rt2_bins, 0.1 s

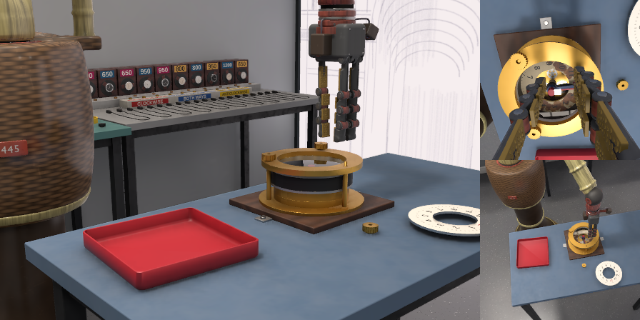R 463 528 142, 1 0 -100, 98 21 1, 37. Camera 1341 -67 334, -88 41 -23, 43 91 -1

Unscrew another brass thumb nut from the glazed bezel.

0 114 130 128 128 128 96 183
